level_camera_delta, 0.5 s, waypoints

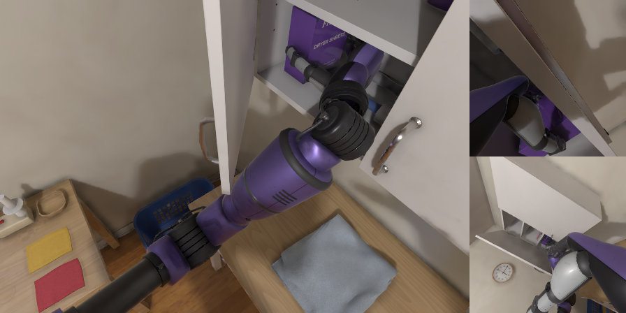R 146 306 -136, -77 -11 62, 62 7 78, 168, tips 26 -19 216, 37 182 218, 7 183 219, -22 184 213, -49 181 180. L 218 398 680, -38 0 93, -93 0 -38, 141, tips 29 -6 219, 37 -177 220, 7 -168 220, -22 -169 213, -48 -170 185. Camera 1919, -1 79 62, 100 1 0

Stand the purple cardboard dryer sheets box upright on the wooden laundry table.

R500500499500500500500t500500500 L476485431503497501485t498471500i500512503m500508500r500502500l500501500
